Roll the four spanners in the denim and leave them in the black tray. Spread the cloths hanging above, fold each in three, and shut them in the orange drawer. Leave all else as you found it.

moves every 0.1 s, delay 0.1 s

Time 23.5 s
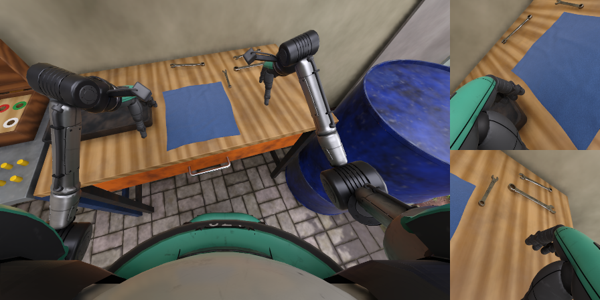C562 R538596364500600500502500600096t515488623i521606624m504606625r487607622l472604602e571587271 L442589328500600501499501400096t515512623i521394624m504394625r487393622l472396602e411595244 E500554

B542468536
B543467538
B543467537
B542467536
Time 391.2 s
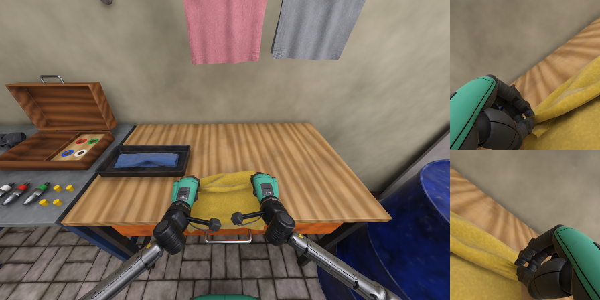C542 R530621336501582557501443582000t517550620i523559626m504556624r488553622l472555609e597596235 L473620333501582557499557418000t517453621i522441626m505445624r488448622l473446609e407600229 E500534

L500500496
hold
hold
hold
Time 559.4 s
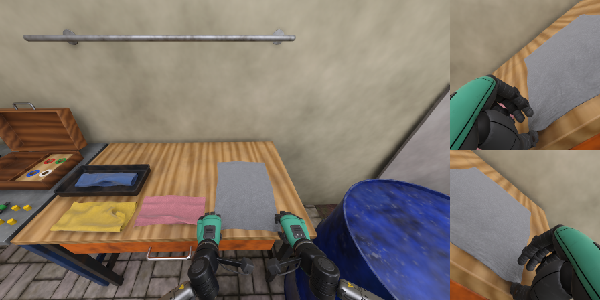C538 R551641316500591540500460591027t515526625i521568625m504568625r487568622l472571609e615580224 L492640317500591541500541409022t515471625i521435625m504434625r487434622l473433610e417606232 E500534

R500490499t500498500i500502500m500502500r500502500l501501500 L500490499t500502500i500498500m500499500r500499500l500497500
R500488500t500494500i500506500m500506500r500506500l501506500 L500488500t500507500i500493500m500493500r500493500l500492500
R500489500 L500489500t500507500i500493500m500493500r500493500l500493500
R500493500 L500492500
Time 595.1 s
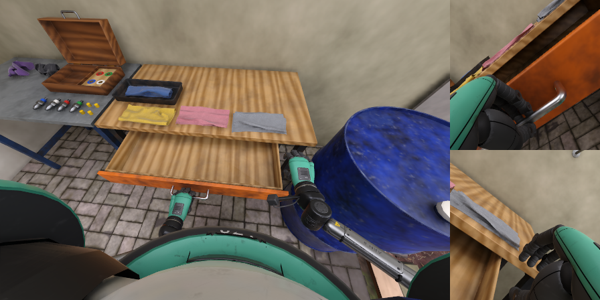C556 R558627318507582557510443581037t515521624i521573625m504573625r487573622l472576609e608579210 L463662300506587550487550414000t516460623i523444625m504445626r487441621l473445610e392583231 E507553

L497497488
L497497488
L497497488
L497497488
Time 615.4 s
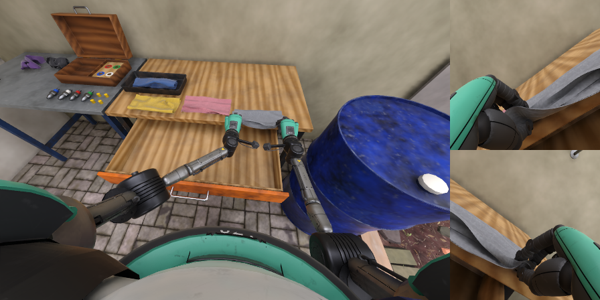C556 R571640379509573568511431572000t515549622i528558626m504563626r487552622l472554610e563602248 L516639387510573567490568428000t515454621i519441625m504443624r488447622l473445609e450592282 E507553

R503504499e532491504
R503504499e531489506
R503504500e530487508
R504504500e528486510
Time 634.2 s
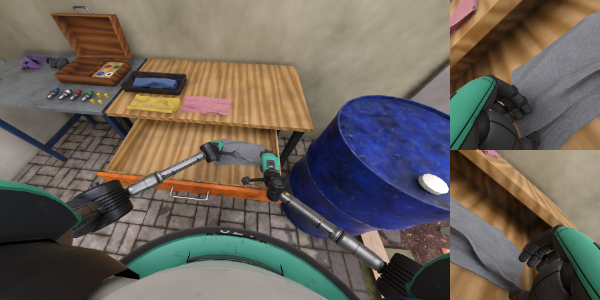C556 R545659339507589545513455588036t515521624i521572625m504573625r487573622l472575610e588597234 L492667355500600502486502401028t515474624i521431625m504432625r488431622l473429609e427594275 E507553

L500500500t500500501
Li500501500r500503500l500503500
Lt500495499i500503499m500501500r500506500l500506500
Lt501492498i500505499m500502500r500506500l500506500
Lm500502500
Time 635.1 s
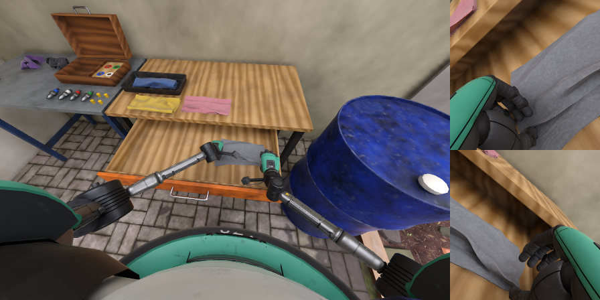C556 R545659339507589545513455588036t515521624i521572625m504573625r487573622l472575610e588597234 L492667355500600502486502401017t516468623i521437624m504434625r488438622l473436609e427594275 E507553

Lt500494499i500504500m500503500
L500499500t502481494i500510497m500506498
L500498500t503472488i499516494m500509497r500502500l500502500
Li499513495m500508497r500502500l500502500
Lm500506499r500503500l500503500
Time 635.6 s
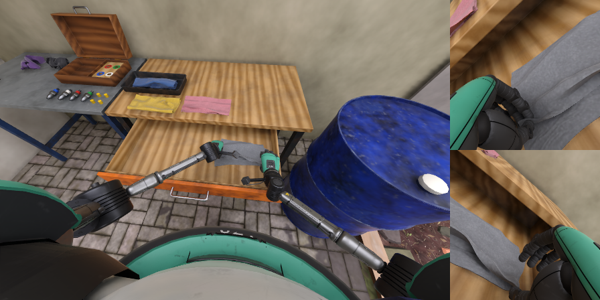C556 R545659339507589545513455588036t515521624i521572625m504573625r487573622l472575610e588597234 L492667355500600502486502401000t516456620i520443623m504441623r488440622l473439609e427594275 E507553

L499500500t503482491i500513495
Lt503482491i500514495m500505499r500503500l500502500
Lt503481491l500502500
Li500515495m501506498r500502500l500502500
Lt503480490i500516494r500502500l500502500
Lm500506498r500502500l500502500
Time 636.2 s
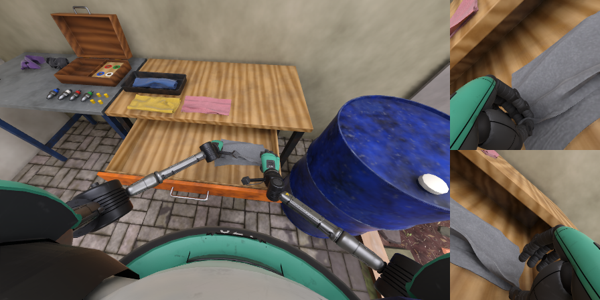C556 R545659339507589545513455588036t515521624i521572625m504573625r487573622l472575610e588597234 L492667355500600502486502401000t516455620i521442624m504444624r488445622l473443609e427594275 E507553

L500499500t502479490i498517494m500506498
L501497501r500501500l500502500
L501494503501500499500t502478489m500507497r500502500
L501491505t503477488i500519492m500507497l500502500
L501489505r500502500
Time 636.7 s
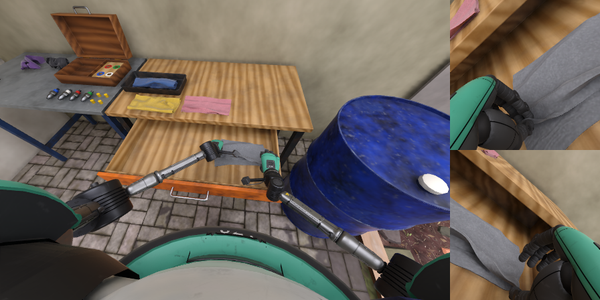C556 R545659339507589545513455588036t515521624i521572625m504573625r487573622l472575610e588597234 L492665356500600503486502401000t515455621i519442625m504445624r488447622l473445609e427594276 E507553

L502487506501500500500m501507497
L502487506502500500500
L502487506502500500500
L502487506502500499500
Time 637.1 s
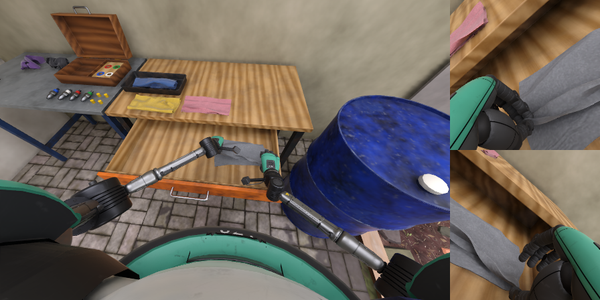C556 R545659339507589545513455588036t515521624i521572625m504573625r487573622l472575610e588597234 L493661358500600504486504401000t515455621i519443625m504446624r488449622l473446609e426593277 E507553

L503487506502500499500
L503487505502500500500
L504486505503500500500
L503486504
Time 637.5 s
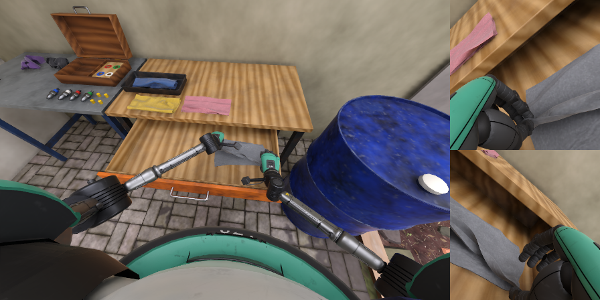C556 R545659339507589545513455588036t515521624i521572625m504573625r487573622l472575610e588597234 L494655361501600507486507401000t515455621i519443625m504446624r488449622l473447609e426592277 E507553

L503486502503500499500
L504486500504500499500
L504485498505500499500
L503487496505500500500
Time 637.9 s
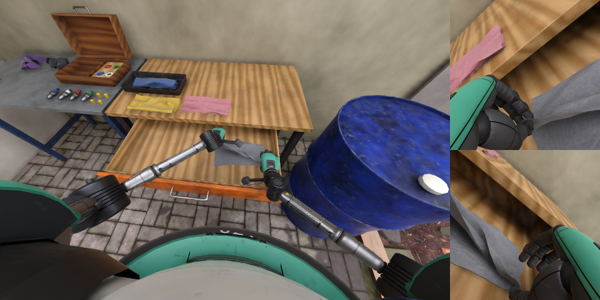C556 R545659339507589544513455588036t515521624i521572625m504573625r487573622l472575610e588597234 L495649362502599512486512402000t515455621i519443625m504446624r488449622l473447609e425592277 E507553

L502492496505500500500
L500499495505500499500
L498504493505500499500
L497508492505500499500e494502491
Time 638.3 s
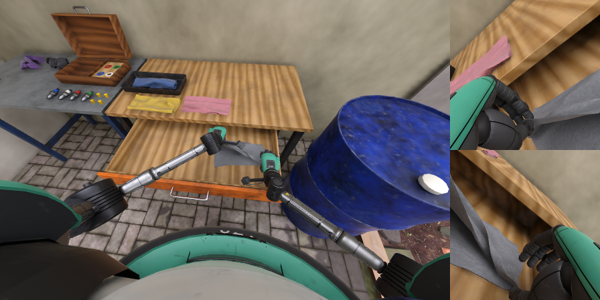C556 R545659339507589545513455588036t515521624i521572625m504573625r487573622l472575610e588597234 L496646360503598519486519403000t515455621i519443625m504446624r488449622l473447609e424593275 E507553

L496511492505500499500e495502492
L495512493504500500500
L496512493503500500500
L498508496
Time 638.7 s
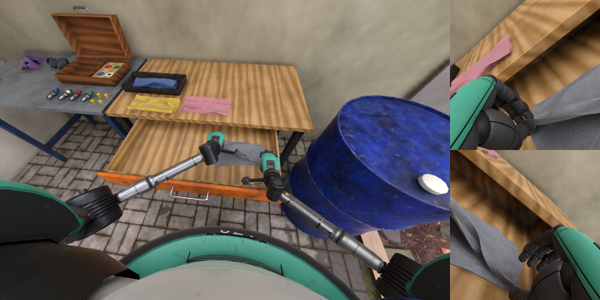C556 R545659339507589545513455588036t515521624i521572625m504573625r487573622l472575610e588597234 L495650358504597526486526404000t515455621i519443625m504446624r488449622l473447609e422594271 E507553

L499504498
hold
hold
hold
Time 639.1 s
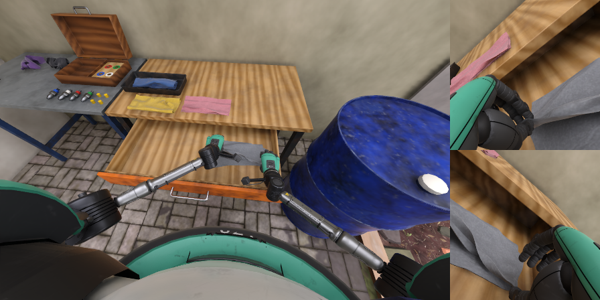C556 R545659339507589545513455588036t515521624i521572625m504573625r487573622l472575610e588597234 L494652357504596527487527405000t515455621i519443625m504446624r488449622l473447609e421595270 E507553

L499501499501500500500
L499503497502500500500
L498506495503500499500
L498507494503500499500
L497509493503500500500
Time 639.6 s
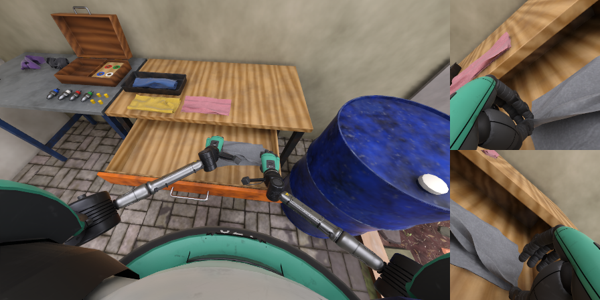C556 R545659339507589545513455588036t515521624i521572625m504573625r487573622l472575610e588597234 L494654356504596529487530405000t515455621i519443625m504446624r488449622l473447609e421596268 E507553

L497510492504500500500
L497510491504500499500
L497510491504500499500
L496510491504500500500
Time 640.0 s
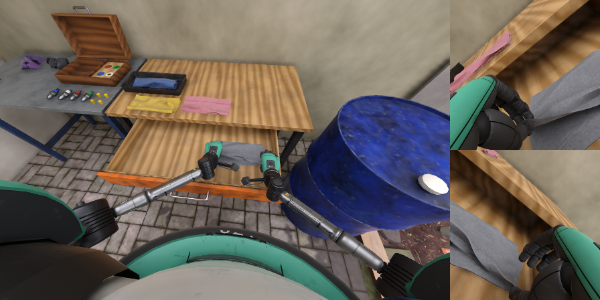C556 R545659339507589544513455588036t515521624i521572625m504573625r487573622l472575610e588597234 L492658353505594534487535407000t515455621i519443625m504446624r488449622l473447609e420597264 E507553

L497510491504500500500
L497509490503500499500
L497508490503500499500
L497508491503500500500
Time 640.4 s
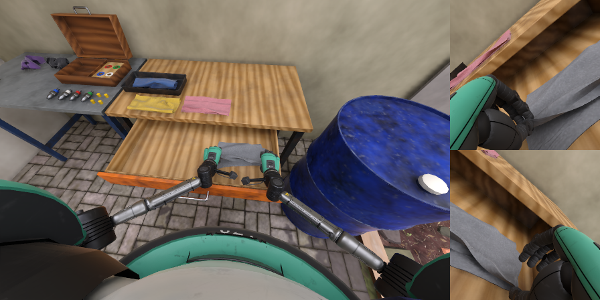C556 R545659339507589545513455588036t515521624i521572625m504573625r487573622l472575610e588597234 L491662349506592539487539409000t515455621i519443625m504446624r488449622l473447609e420598260 E507553

L498507492503500500500
L498506493502500500500
L498504495502500500500
L499502498
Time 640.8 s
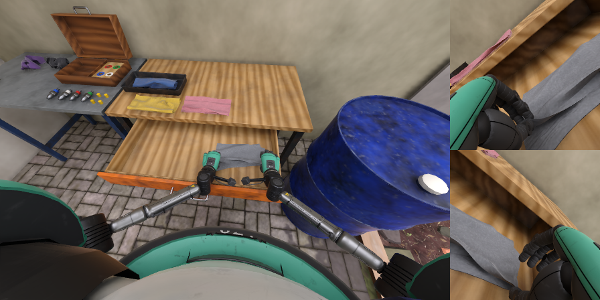C556 R545659339507589545513455588036t515521624i521572625m504573625r487573622l472575610e588597234 L490665346506590543487543411000t515455621i519443625m504446624r488449622l473447609e420599256 E507553

hold
hold
hold
L500499500t503479490i501517494m500506498r500499500l499500500
Lt502491496i501510496m500501499r500496500l499497500
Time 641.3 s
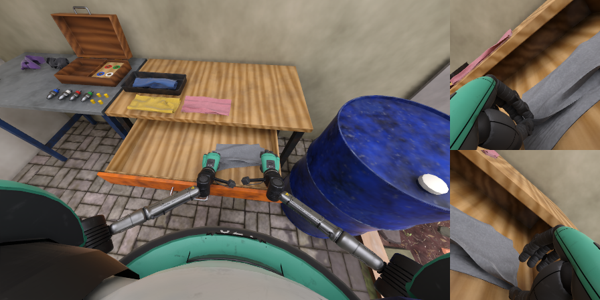C556 R545659339507589545513455588036t515521624i521572625m504573625r487573622l472575610e588597234 L490665345506590544487544411000t515455621i519443625m504446624r488449622l473447609e420599256 E507553

L500498499t500508502i501499500m500494501r500490500l500494500
L500498498t499510503m500495501r500493500l500494500
L499498496t499517503i500492500m500490501r500491500l499490500
L499498494t499508501i500496500m500497500r500498500l500495500e495499500
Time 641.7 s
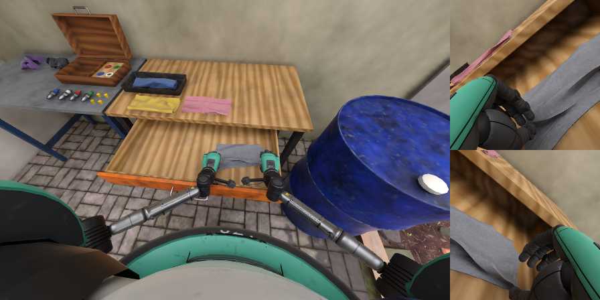C556 R545659339507589545513455588036t515521624i521572625m504573625r487573622l472575610e588597234 L490665345506590544487544411007t515463624i521442625m504441625r488441622l473440609e420599255 E507553

L499497493t500507500i500493500m500494500r500494500l500492500
L499496494t500504500i500495500m500496500r500494500
L500497496i500496500r500495500
Ll500498500
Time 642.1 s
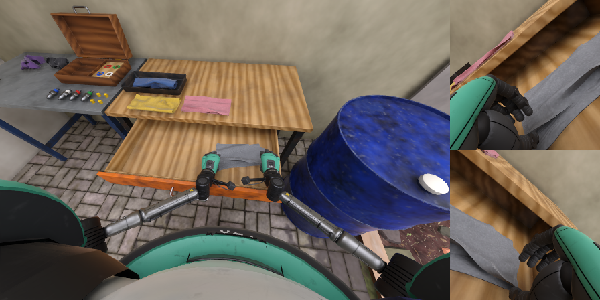C556 R545659339507589544513455588036t515521624i521572625m504573625r487573622l472575610e588597234 L489663342506590544487544411024t515472624i521433625m504434625r488433622l472431609e418599255 E507553

L500499500
hold
Lt500501500i500499500m500499500r500499500l500499500
L499498500499503500500
L498495501498506500500
L497492502498510500500
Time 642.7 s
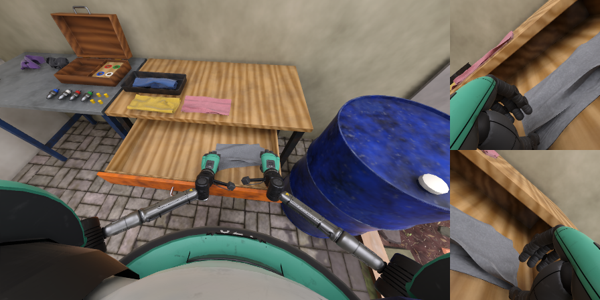C556 R545659339507589545513455588036t515521624i521572625m504573625r487573622l472575610e588597234 L489663342507590543486543411027t515474624i521432625m504432625r488431622l473430609e416598255 E507553

L496490503498513501500
L495489503497515501500
L495489504496516501500
L495492504495517501500
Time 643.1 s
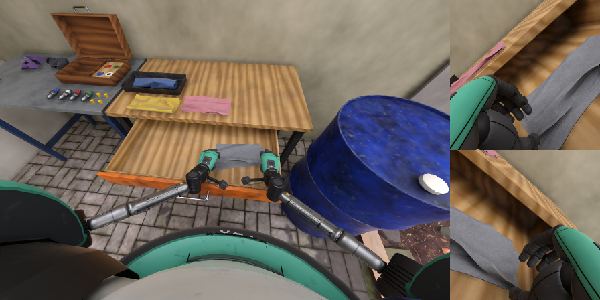C556 R545659339507589545513455588036t515521624i521572625m504573625r487573622l472575610e588597234 L488659343512591538470540413027t515474624i521432625m504432625r488431622l473429609e409593259 E507553

L495493504496517501500
L495496504497517501500
L496498504498517502500
L495499505498517502500
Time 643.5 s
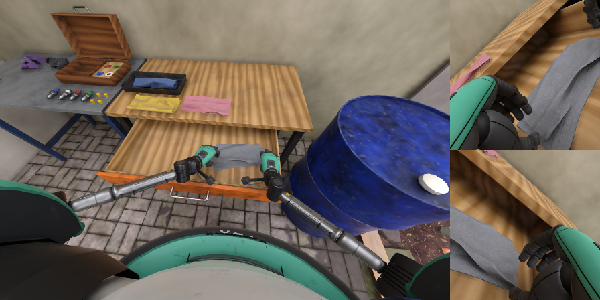C556 R545659339507589545513455588036t515521624i521572625m504573625r487573622l472575610e588597234 L486656344519594529449535421027t515474624i521432625m504432625r488431622l473429609e401584267 E507553

L496499505498517502500
L496500505499518502500
L496500505499518502500
L495500505499517502500
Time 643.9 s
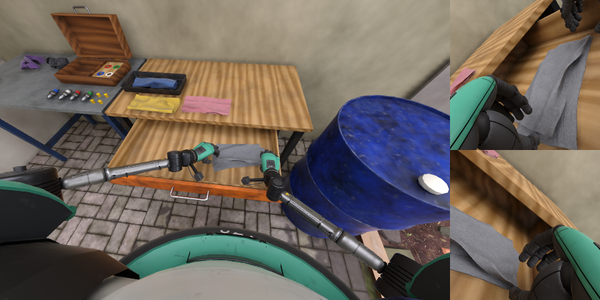C556 R545659339507589545513455588036t515521624i521572625m504573625r487573622l472575610e588597234 L485656346522595523430532436027t515474624i521432625m504432625r488431622l473429609e399575278 E507553

L495500505498517502500
L496500505498517502500
L496500506499517502500
L497501506499518502500
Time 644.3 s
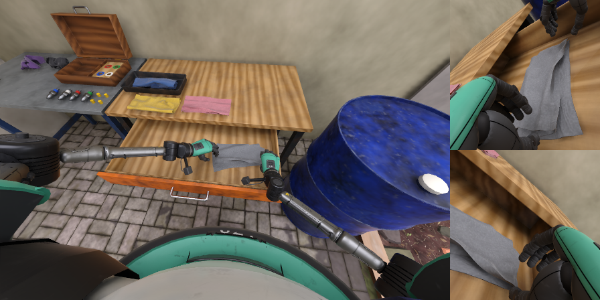C556 R545659339507589545513455588036t515521624i521572625m504573625r487573622l472575610e588597234 L483657348524596515415529455027t515474624i521432625m504432625r488431622l473429609e402564290 E507553

L497502506498518502500
L497502506498517502500
L497502506499517502500
L497502506499517502500
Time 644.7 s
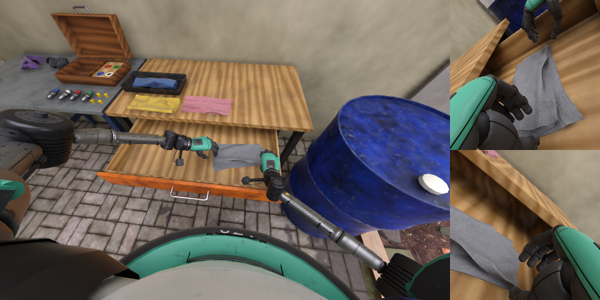C556 R545659339507589544513455588036t515521624i521572625m504573625r487573622l472575610e588597234 L482657350525597507406526477027t515474624i521432625m504432625r488431622l473429609e409559299 E507553

L498503506499517502500
L498503506499516502500
L499503506499514502500
L499503505499512502500
